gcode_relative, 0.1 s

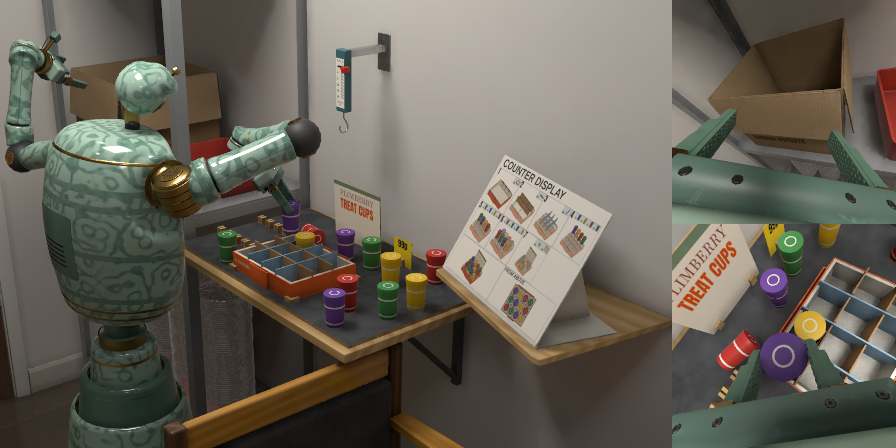R 443 -151 161, 40 -40 -82, -70 -71 0, 51. L 185 631 423, 82 41 -41, 16 -83 -53, 110. Base. Camera -896 -2140 1033, 56 75 -36, 80 -60 -1

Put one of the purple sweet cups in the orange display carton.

T1 G91 G1 X0.5 Y-1.4 Z-17.5 A0.0 B0.0 C0.0 S45.6
